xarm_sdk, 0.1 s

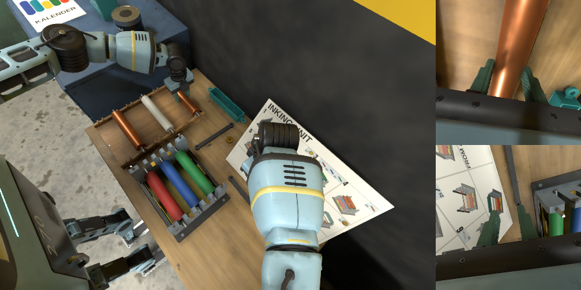R 562 -209 178, 0 -1 -100, -100 3 0, 29. L 615 265 31, 0 0 -100, 100 0 0, 44. Base. Camera 336 -270 744, 31 32 -89, 77 -64 4
right.set_servo_cartesian([562.2, -208.7, 178.5, -179.9, -0.4, -91.8])
right.set_gripper_position(223)
left.set_servo_cartesian([614.5, 265.0, 31.4, 179.8, 0.2, 90.1])
left.set_gripper_position(342)
base.move(0.0, 0.0, 0.0)

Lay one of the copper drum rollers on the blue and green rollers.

right.set_servo_cartesian([562.2, -209.0, 178.3, -180.0, -0.4, -91.7])
left.set_servo_cartesian([614.9, 264.7, 31.2, 179.8, 0.3, 90.0])
left.set_gripper_position(59)
